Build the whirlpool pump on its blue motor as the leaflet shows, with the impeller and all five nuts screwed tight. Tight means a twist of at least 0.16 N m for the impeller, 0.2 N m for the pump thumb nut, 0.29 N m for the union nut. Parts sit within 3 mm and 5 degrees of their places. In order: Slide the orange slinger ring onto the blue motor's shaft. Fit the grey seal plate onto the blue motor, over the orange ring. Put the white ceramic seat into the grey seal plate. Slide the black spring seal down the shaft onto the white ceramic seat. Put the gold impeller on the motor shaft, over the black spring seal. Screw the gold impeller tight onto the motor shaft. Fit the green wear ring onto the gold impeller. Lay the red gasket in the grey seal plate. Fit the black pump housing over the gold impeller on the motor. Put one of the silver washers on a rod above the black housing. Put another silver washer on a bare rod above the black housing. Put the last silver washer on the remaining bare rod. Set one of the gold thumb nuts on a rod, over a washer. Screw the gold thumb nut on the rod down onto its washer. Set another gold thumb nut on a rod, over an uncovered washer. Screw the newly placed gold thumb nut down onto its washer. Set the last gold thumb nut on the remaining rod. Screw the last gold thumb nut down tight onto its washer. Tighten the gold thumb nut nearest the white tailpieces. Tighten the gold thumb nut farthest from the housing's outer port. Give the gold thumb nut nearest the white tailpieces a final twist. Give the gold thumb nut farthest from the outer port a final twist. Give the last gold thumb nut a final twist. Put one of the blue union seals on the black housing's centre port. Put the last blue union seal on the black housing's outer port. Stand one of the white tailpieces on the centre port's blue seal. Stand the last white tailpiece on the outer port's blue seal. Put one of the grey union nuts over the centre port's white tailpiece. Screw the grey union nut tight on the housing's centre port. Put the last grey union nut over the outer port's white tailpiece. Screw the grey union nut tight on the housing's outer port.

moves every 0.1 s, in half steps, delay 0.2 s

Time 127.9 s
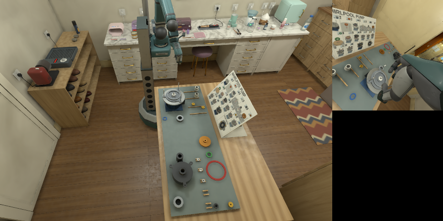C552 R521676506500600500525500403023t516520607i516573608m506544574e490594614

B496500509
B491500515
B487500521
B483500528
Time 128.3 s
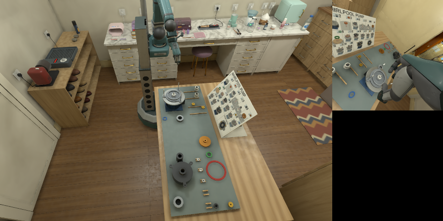C552 R520676506500600500526500403023t516520607i516573608m506544574e487594614

R503500500 B479499535
B475499540
B472499544
B469499549
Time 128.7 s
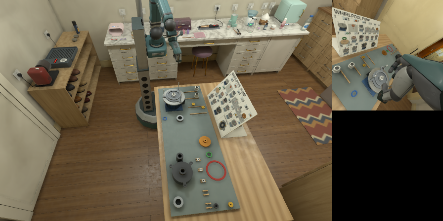C552 R522676510500600500534500406023t516520607i516573608m506544574e480594614

R503500500 B465498556
B462498561
B459498564
R500500500 B457497568
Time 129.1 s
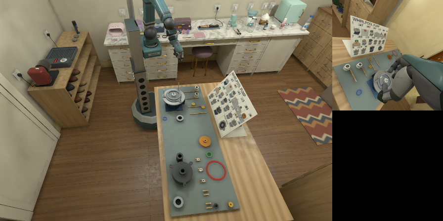C552 R524676515500600500545500411023t516520607i516573608m506544574e467594613

B455497572
B453497574
B451496577
B450496580
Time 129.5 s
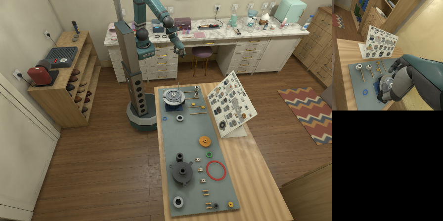C552 R526676526500600500565500424023t516520607i516573608m506544574e450594609

B448496581
B447496582
B447496583
B448495584
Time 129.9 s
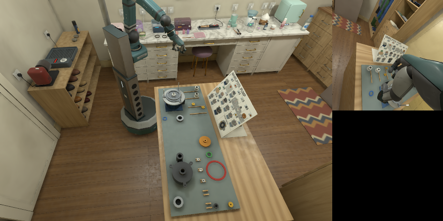C552 R525676538500600500581500442023t516520607i516573608m506544574e432594600

B448495584
B448496581
B448496579
B449496580
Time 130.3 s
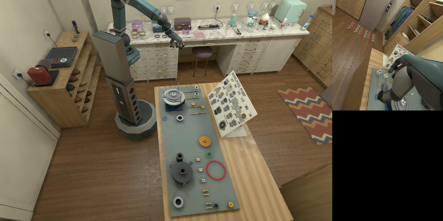C552 R522676549500600500592500462023t516520607i516573608m506544574e415594586

B451496578
B453496575
B454496572
B456496567
